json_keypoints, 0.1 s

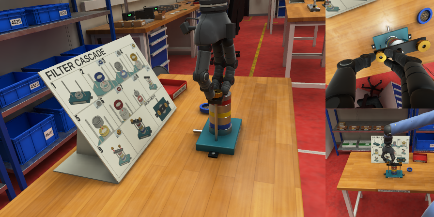R 833 -34 1011, 0 1 -100, -76 -65 0, 21, tips 0 -22 176, 15 21 178, -15 23 178. Base. Camera 1040 574 1254, -11 -90 -41, -98 16 -9
{"arm": {"points": [833.5, -34.7, 1131.2, 849.0, -20.6, 1011.3, 817.5, -47.4, 1011.2], "thumb": [0.0, -21.9, 176.4], "index": [15.2, 20.6, 177.6], "middle": [-15.2, 23.2, 178.2]}, "base": [0.0, 0.0, 0.000]}

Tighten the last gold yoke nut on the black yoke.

{"arm": {"points": [832.9, -33.9, 1130.8, 845.2, -30.5, 1010.8, 819.7, -37.5, 1010.9], "thumb": [0.0, -12.6, 173.1], "index": [15.2, 15.1, 175.5], "middle": [-15.2, 14.5, 176.0]}, "base": [0.1, 0.0, 0.000]}
